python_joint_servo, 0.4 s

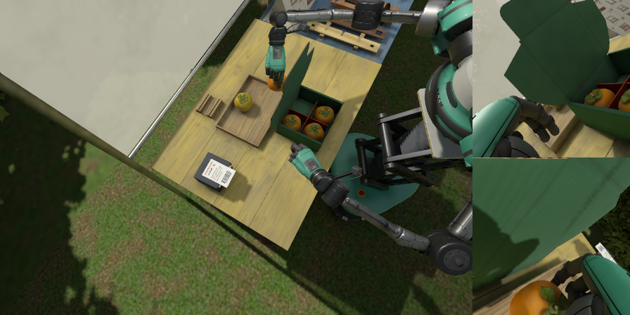R joints 76 32 -50 53 100 -88 -78, 613 -195 936, 5 10 -99, -2 99 10, 46, tips 15 5 125, 16 87 126, 6 45 63, -10 43 56, -22 42 51. L joints 42 55 -36 103 98 -47 -40, 539 146 935, 21 -36 -91, -46 78 -42, 40, tips 15 -19 125, 24 -74 125, 6 -74 125, -10 -40 66, -22 -39 59. Torso joints 242. Base. Camera 676 453 1809, 10 -33 -94, -99 -4 -10
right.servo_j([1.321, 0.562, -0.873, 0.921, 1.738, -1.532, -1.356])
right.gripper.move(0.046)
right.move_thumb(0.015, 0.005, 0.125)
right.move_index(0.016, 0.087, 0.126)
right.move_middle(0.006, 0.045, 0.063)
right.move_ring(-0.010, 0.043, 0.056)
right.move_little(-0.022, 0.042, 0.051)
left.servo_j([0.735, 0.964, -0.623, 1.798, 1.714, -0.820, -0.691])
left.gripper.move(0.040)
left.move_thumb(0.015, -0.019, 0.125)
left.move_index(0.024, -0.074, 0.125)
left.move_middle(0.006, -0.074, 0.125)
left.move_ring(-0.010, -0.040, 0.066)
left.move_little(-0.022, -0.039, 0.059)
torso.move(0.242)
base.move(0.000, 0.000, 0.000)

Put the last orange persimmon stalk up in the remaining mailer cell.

right.servo_j([1.224, 0.773, -0.804, 1.240, 1.736, -1.409, -1.042])
right.gripper.move(0.031)
right.move_thumb(0.015, 0.021, 0.124)
right.move_index(0.016, 0.073, 0.125)
right.move_little(-0.021, 0.042, 0.051)
left.servo_j([0.734, 0.966, -0.622, 1.800, 1.715, -0.819, -0.692])
left.move_middle(0.006, -0.075, 0.125)
left.move_ring(-0.009, -0.040, 0.066)
left.move_little(-0.021, -0.038, 0.059)
